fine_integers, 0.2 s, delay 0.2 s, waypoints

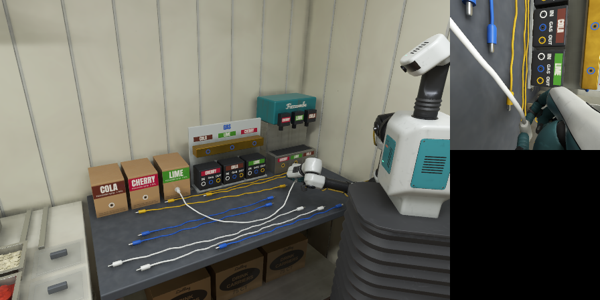R 316 -444 82, -26 -66 -71, 94 -34 -3, 4, tips 18 33 106, 18 60 108, 7 44 64, -10 41 57, -22 41 52. Base. Camera 422 946 753, 18 -92 -35, -98 -19 0
31562,-44360,8150,20956,14825,-8923,357,1784,3312,10609,1838,5957,10789,668,4381,6403,-1000,4118,5736,-2169,4077,5176,0,0,0

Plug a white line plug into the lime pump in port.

37578,-45802,8244,18137,17638,-7486,0,1876,4817,9807,2109,4395,9840,667,4477,6295,-998,4299,5581,-2132,4085,5160,-47,-33,0
